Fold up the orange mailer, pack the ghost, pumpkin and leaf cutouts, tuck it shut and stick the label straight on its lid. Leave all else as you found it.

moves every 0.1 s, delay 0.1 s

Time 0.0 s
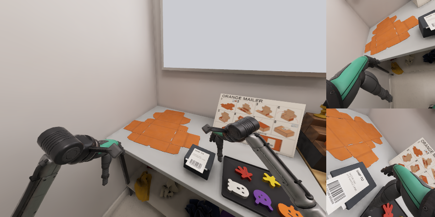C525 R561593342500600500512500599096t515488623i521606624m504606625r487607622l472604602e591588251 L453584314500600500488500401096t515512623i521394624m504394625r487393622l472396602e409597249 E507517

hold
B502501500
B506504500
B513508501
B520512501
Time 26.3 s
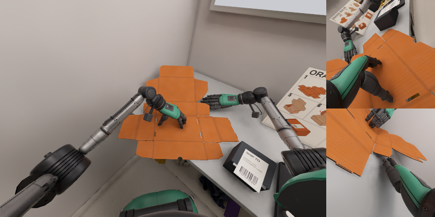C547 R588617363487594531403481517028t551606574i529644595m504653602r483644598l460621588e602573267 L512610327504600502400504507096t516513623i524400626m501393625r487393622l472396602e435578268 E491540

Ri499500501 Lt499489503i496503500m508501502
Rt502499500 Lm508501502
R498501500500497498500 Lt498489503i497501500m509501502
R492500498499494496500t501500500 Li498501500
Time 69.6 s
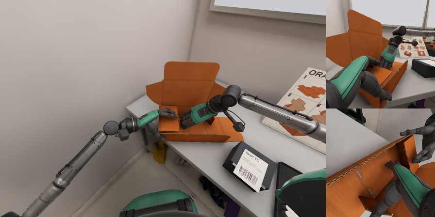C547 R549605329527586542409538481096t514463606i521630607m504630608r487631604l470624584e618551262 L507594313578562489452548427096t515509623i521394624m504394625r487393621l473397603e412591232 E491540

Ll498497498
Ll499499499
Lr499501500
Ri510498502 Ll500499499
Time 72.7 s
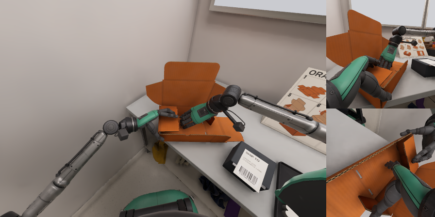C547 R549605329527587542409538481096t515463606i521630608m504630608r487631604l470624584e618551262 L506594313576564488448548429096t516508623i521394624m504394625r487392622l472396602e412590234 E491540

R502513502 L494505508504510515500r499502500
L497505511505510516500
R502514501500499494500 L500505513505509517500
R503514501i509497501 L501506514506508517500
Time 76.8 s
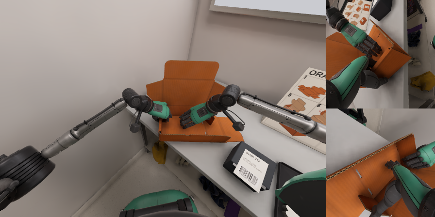C547 R548605329528586543410539481096t515463606i521630607m504630608r487631604l470624584e618552262 L498606332501593537400500502011t520464625i521440624m504436622r488440620l473442609e412574262 E491540

L504497500512499493500t503456473i499519491r500506498
R504514501 L506496500513500493500t503459475i499520491m500507497r501508497l501502499
L506495500513500493500r501509496l501503499
L506494500509500495500m500503499
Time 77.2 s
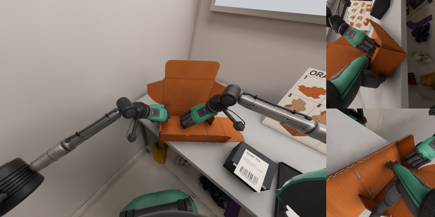C547 R549604329528586542410539480096t515463606i521628608m504630608r487631604l470624584e618551262 L497606332506585552400507501004t520459624i521441624m504439622r488439621l473438609e408576255 E491540

Ri510499501 Ll500502500
Lt503459475i498519492
L507494501502500498500
Lt504459475l500501500
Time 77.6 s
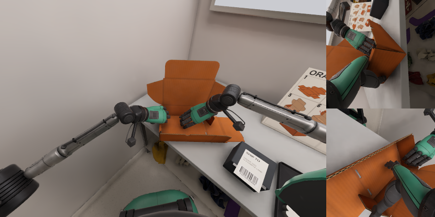C547 R549604329528586543410539480096t515463606i521629608m504630608r487631604l470624584e618551262 L497606332508583556400508502004t520460624i519442624m504439622r488440621l472438609e407577254 E491540

Ri510499501
Lt504460476i501518492r500507497
Ri510500500 L507497501t503466482i502514495m500500499r500506498
L508500501t502474488i502509497m500498501r500505498
L508503501t501480492i501505498m500496501l499500500
L507505501t500483494i499502500m500496502
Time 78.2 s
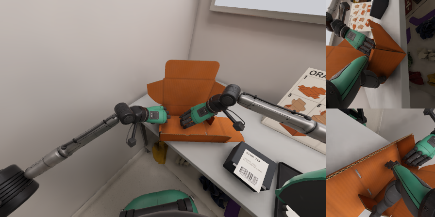C547 R549605329528586543410539480096t515463606i521629607m504630608r487631604l470624584e618552262 L498606332508582557400509501006t520461625i522442624m504438623r487440621l472438609e407577254 E491540

L507508501t500485495i499500500m500496501
Rt499505503i510501500 L506510501t500486495i500499500r500504499l501500500
L506511501t501486495i500499500r500503499
L506513501t498486495i500503499r501500500
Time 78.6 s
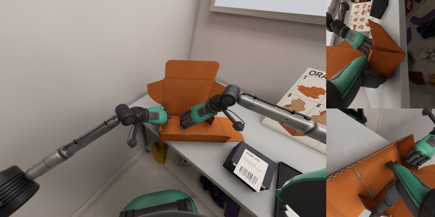C547 R549605329528586543410539481096t515463605i521629607m504630608r487631604l470624584e618552262 L498607332509582557400510501010t518463625i521442624m504434624r487441621l472438610e408578254 E491540

Ri510501500 Li499503499m500499500r501500500
Ri510502500 Lt499486496
Rt500504504 L505511502t500487496i500501500
Ri510502499
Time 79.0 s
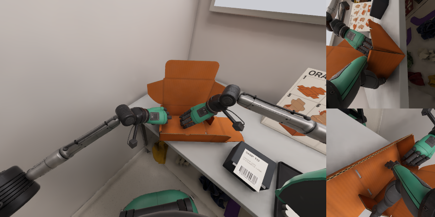C547 R549605329528586543410539481096t514464605i521629608m504630608r487631604l470624584e618552263 L498607332509582556401510501011t515464625i520443624m504433624r488441621l472438610e408578254 E491540

R503514501499499495500t500504503 Lt501486496
Rt500504503 L504504503499501504500t501484495
Ri510502499 L503495503496502510500
L504488502493502513500i500502499
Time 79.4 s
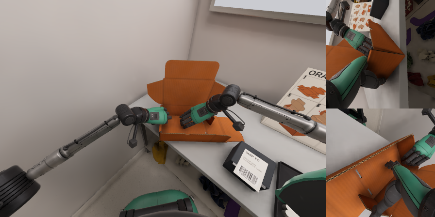C547 R549605329528586543410539481096t515463606i521629607m504630608r487631604l470624584e618552262 L498607332506584554400506501010t515463625i521443624m504433624r488441621l472438610e409576257 E491540

Rt500504503 L504483499490501513500t501486496
L505481497488500513500t499487495
L505482495487499514500t499488496
L505483495487498514500i499505498
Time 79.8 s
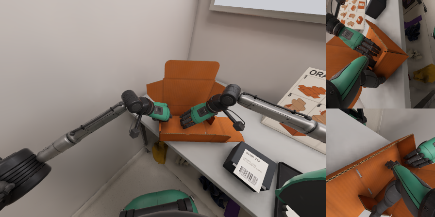C547 R549605329528586543410539481096t515463606i521630606m504630608r487631604l470624584e618551262 L498602330490591540401488502010t516461625i521441625m504433624r488441621l472438610e415570267 E491540

L505483496488498514500
R501507499500499497500 L504487497490498512500
R500499499500500499500 L503493498493498508500t500489496i500507498
R502494494497503498500i509500500 L503497499496499505500
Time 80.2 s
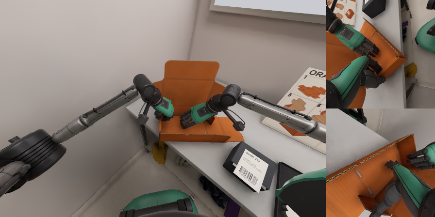C547 R549604328527586542410538481096t515464606i523630607m504630608r487631604l470624584e618551261 L498597328472593525404471503010t516461625i520439625m504433624r488441621l472438610e422565275 E491540

R507491488492506496500 L502500499497499503500t499490497
R510492483487508495500t500499500i496499500
R511497480484509496500t500497498i492499500 L500501499499500501500
R511500479483510496500i492500500
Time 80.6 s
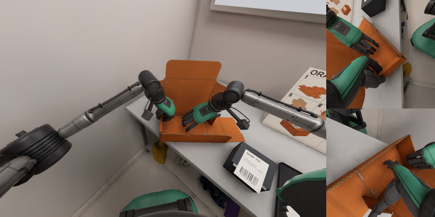C548 R551601322534590528410539483096t515466608i528630607m504630608r487631604l470624584e618549262 L498597327469593522405468502010t516460625i521439625m504433624r488441621l472438610e424564276 E491540

R512501480483510496500i495500500 L500501500
R510501483486509496500
R507501486489506497500
R499501492494504498500 L495500501
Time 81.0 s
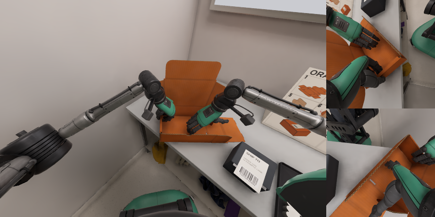C548 R556602313540591504410541487096t515464607i521630607m504630608r487631604l470624584e618549262 L498597327469593521405468503010t516461625i521439625m504433624r488441621l472438610e424564276 E491540

R489500497 L487500502
R479500501 L479501503
R473500501500501500500 L474501505500501501500
R471500501 L472500507500502501500
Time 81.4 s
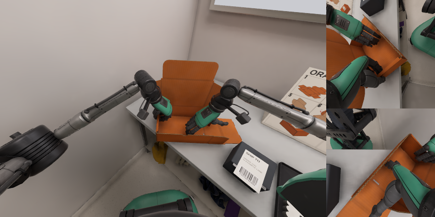C548 R551602312542591499410541487096t515464607i521630607m504630608r487631604l470624584e614555266 L492597328469593522405468503009t515460625i521439625m504433624r488441621l472438610e419564274 E491540

R471499501500502500500 L473500508500503500500
R471500501500502500500 L475500509499504500500
R472500502500503499500 L477501511499505501500
R474499500500505499500 L480500514500508501500
